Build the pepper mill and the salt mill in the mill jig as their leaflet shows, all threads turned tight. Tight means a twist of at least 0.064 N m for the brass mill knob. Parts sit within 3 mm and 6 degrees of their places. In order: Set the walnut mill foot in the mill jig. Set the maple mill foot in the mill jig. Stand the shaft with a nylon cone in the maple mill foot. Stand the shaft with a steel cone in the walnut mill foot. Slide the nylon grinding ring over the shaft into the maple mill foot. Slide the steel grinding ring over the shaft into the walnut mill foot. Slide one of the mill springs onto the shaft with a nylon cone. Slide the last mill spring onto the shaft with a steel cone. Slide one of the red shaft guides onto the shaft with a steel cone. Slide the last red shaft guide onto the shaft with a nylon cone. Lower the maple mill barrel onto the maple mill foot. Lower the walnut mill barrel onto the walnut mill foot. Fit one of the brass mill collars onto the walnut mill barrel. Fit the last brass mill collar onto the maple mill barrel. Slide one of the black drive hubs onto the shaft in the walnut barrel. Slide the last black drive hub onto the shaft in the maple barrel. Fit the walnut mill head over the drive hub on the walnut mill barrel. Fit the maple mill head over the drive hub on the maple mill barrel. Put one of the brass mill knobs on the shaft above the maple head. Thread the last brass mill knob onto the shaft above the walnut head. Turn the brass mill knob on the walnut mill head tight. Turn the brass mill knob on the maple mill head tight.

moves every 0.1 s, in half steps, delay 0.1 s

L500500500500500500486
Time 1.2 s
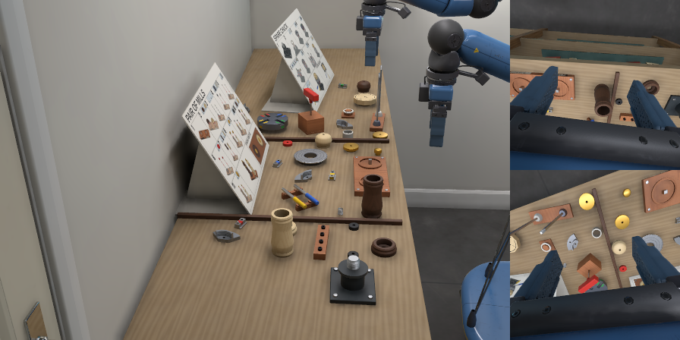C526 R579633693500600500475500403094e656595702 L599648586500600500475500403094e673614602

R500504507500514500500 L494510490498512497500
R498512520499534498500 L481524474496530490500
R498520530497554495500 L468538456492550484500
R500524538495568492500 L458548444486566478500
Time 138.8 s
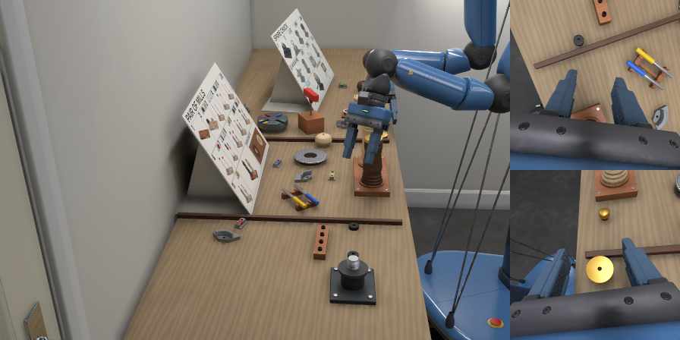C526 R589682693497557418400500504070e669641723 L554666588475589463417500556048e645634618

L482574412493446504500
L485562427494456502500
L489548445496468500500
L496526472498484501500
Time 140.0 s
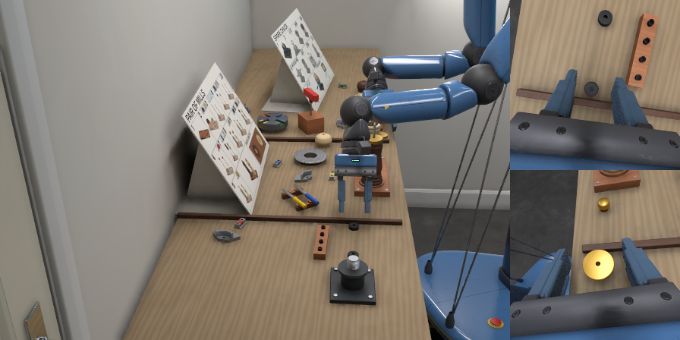C526 R589689693497557418400500503070e668641724 L550684565494587450401500513048e631626611

hold
L500500500
R500500500500500500477
hold
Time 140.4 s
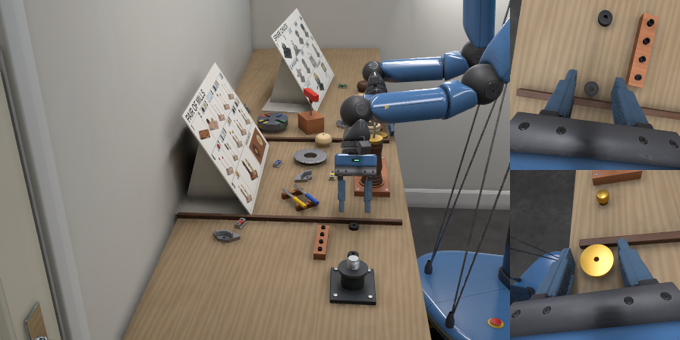C526 R589692693497557418400500504058e667641724 L550684565494587450401500513048e631625611

hold
hold
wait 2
R499472498
R496444490
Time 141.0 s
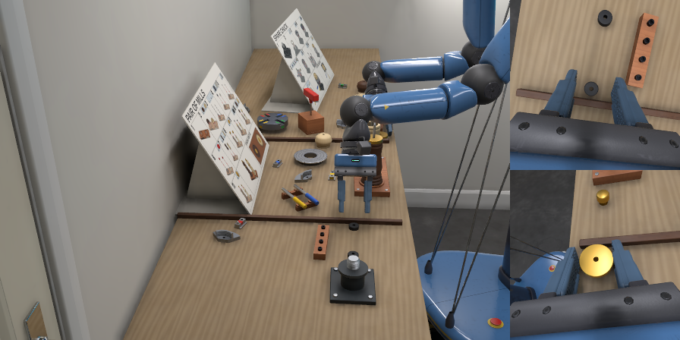C526 R589692693497557418400500503045e667641724 L550684565494587450401500513048e631625611

R490428466500498500500
R483420440
R478414424
R478412420
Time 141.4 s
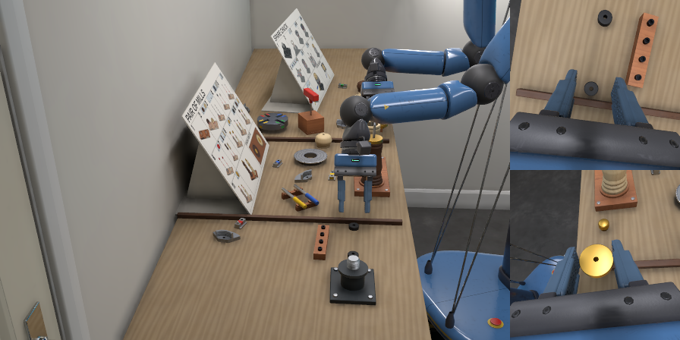C526 R587677686498558418400500503045e668641725 L550684565494587450401500513048e631625611

R477412418
R476414416
R476414416
R477414418500502500500
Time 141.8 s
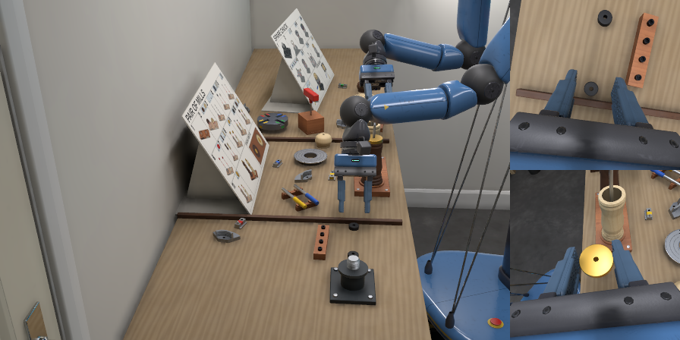C526 R582658668498558418400500503045e661642727 L550684565494587450401500513048e631625611

R479424428
R484440444
R492468469
R499490491
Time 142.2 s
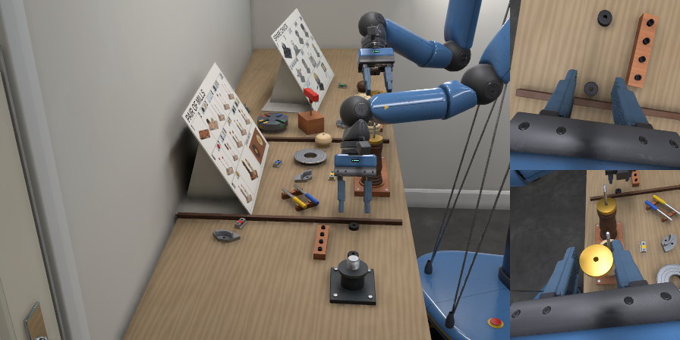C526 R578642652497558419400500504045e648641724 L549684565494587450401500513048e631625611

R500498500
hold
hold
hold
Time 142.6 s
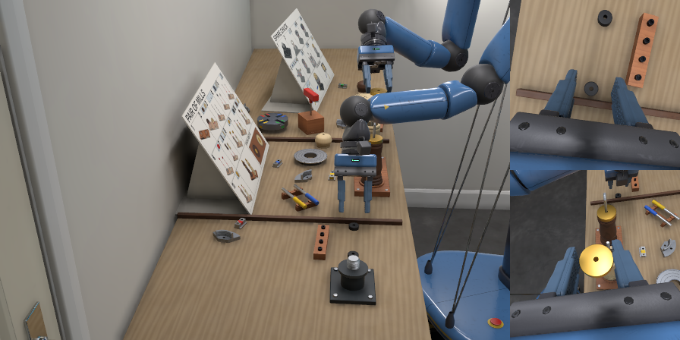C526 R578641651497558418400500504045e647641723 L550684565494587450401500513048e631625611

hold
R499500503
R499500503
hold
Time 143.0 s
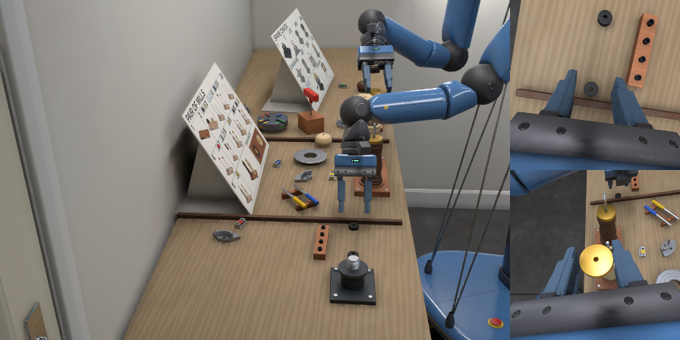C526 R577641651497558418400500504045e647641723 L549684565494587451401500513048e631625611

hold
R490500480
R478502462
R476504458
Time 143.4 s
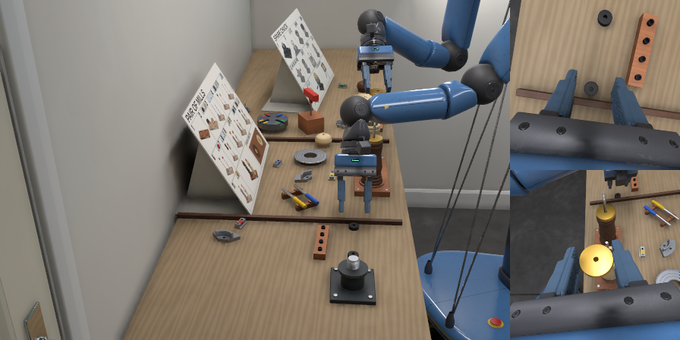C526 R577641649497558418400500504045e646641723 L550684565494587450401500513048e631625611

R480504465 L500504500500500500488
R488508481 L501522502
R497514495 L502540503
R500522500 L502544503
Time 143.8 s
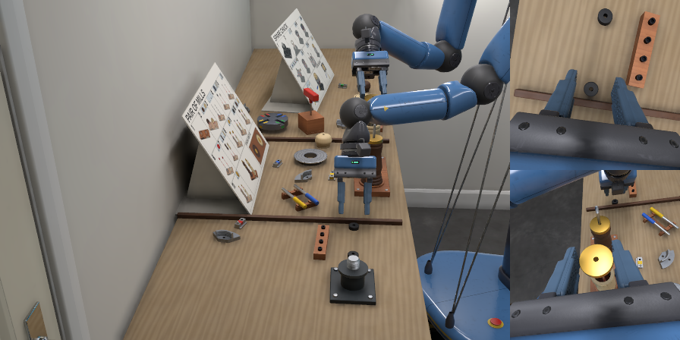C526 R572643642497558419400500503045e641640720 L549687565494587450401500513047e631625611

R501532502 L501536502
R503552501 L500520500
R500562500 L499506498500500500477
R500550500
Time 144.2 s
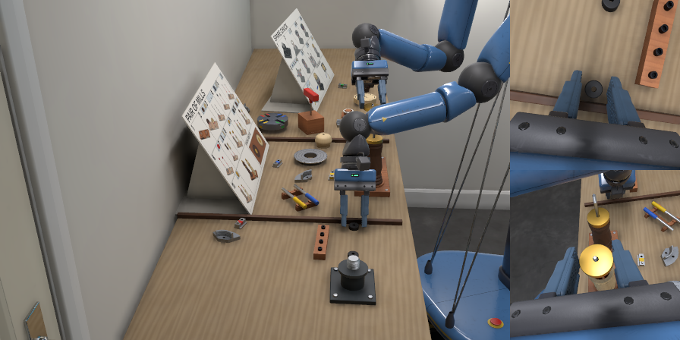C526 R572651642497558418400500504045e643641721 L550694566494587450401500513036e629624611

R501530502
R501518502
R500512500
R500506500
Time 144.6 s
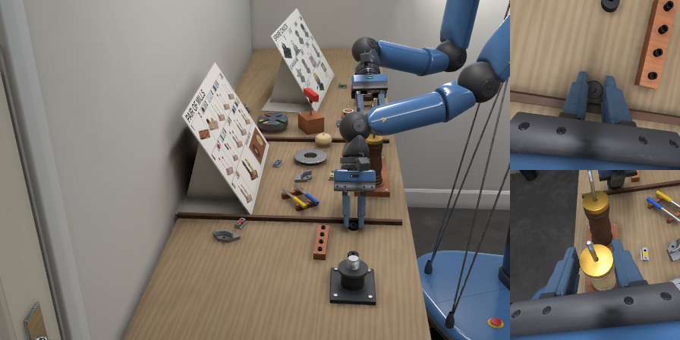C526 R572659642497558418400500504045e645641722 L550694565494587450401500513023e629624611

hold
R500502500500500500500
hold
R500502500500500500515 L500496500
L501474502
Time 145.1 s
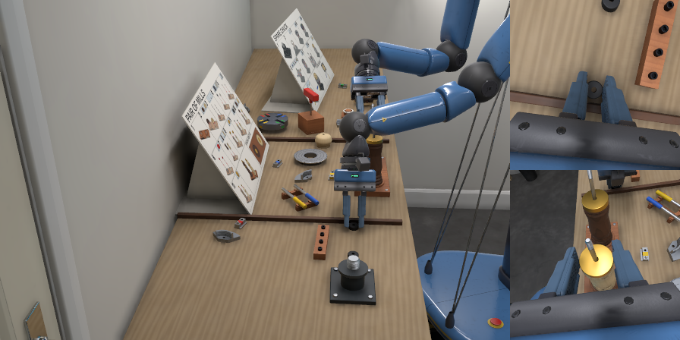C526 R572659642497557418400500504045e646641722 L550694566494587450401500513023e629624611

L503450508500504500500
L507434526500516500500
L513428546500530500500
L518424562500540500500
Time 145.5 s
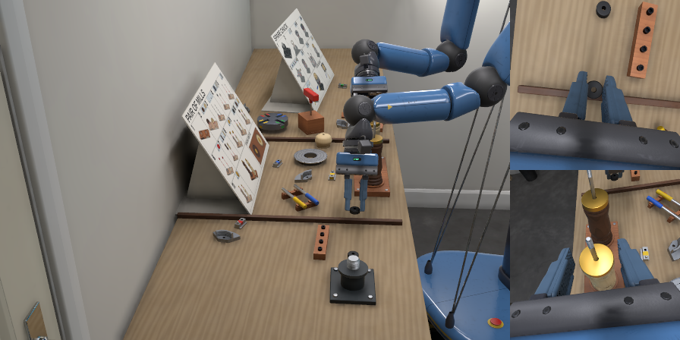C526 R572660642497557418400500504060e646641722 L551683569489587451402500521023e634627612

L520422570500544500500
R503498501 L521420574500546500500
R502496503 L520422577499548498500
R500482512 L521426579499548498500
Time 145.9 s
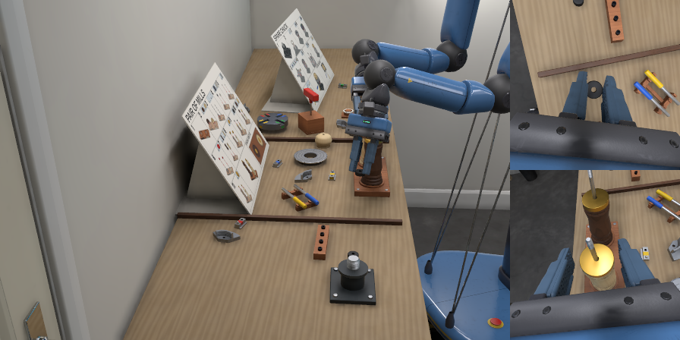C526 R572660642497557418400500504060e646641722 L555666585473586457415499552023e646634618

R501470528 L523430582500548500500
R504476559503506501500 L525432586500548500500
R506488588506512498500 L527436585500546500500
R509504608509514499500 L523450571502538499500
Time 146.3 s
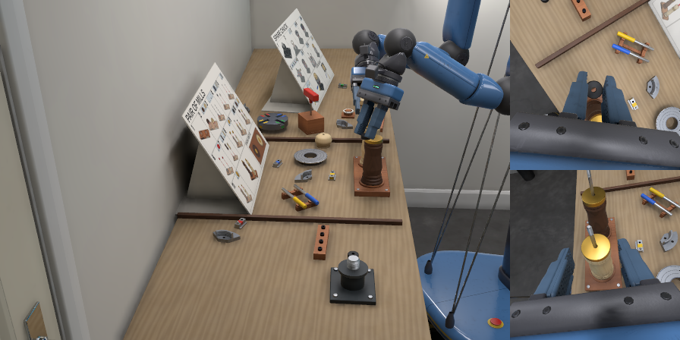C526 R573655652494559419400500507060e648641724 L560650603460586469439500579023e654637621

R509518620511516498500 L517464553501528497500
R509524624511518498500 L508482528499516498500
R509524624511518498513
R509524624512518497500
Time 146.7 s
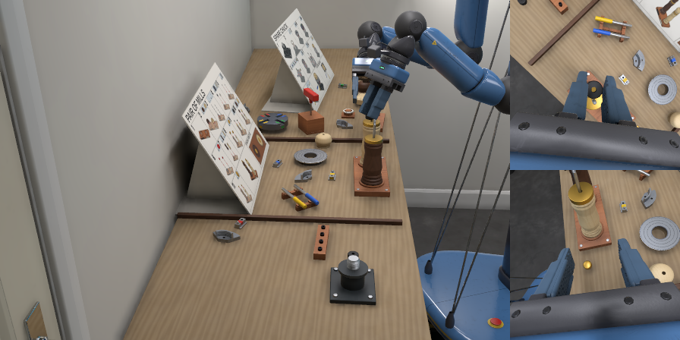C526 R575658678485564425402500519060e659642727 L563644612456586476454501589023e655638623

R508524625512520497500 L500500500
R511524626512520497500
R513524626511520495500
R513526626511520495500
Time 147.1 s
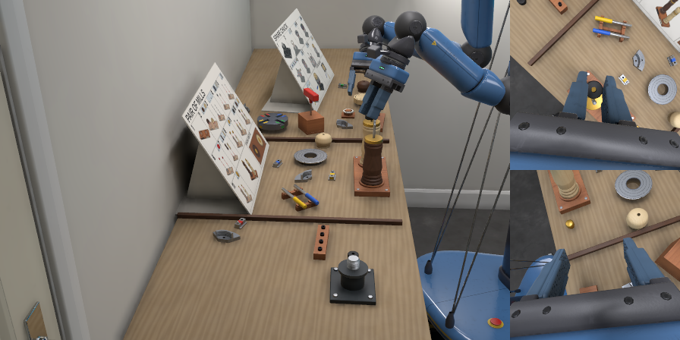C526 R577663705476570433406500533073e665641724 L563644612456586476453500588023e655638623

R513526626511522495500
R514526628511524495500
R516528627510524494500
R518528626510526494500
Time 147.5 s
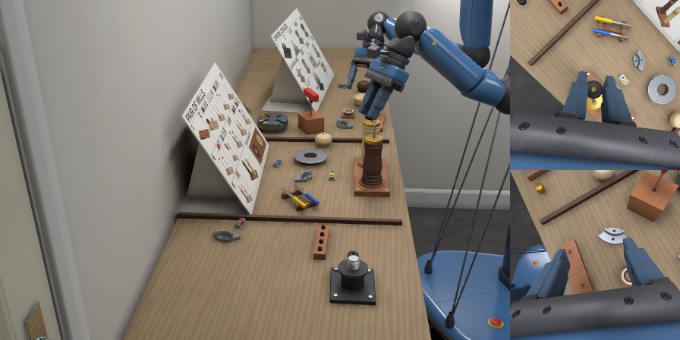C526 R580669733468575443413500549073e663641721 L563644612456586476453500588023e655638623

R521526627510526494500
R523526627510526494500
R523524627509526492500
R522522625507524493500
